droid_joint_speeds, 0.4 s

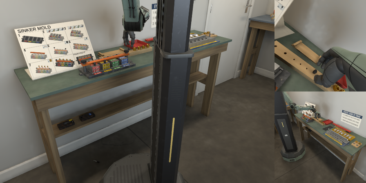R joints 105 25 68 29 -67 -51, 17 -633 949, 1 -2 -100, 51 -86 2, 35, tips 19 29 149, 31 83 150, 8 83 150, -13 48 79. Torso joints 832. Base. Camera 126 900 1420, -9 -87 -49, -99 11 -1

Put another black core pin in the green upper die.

[-0.02, 0.01, -0.10, 0.01, 0.09, -0.03, 0.75, 0.000, 0.012, 0.000, 0.000, -0.011, 0.000, 0.000, -0.011, 0.000, 0.000, 0.000, 0.000, 0.000, 0.000, 0.000, 0.000]
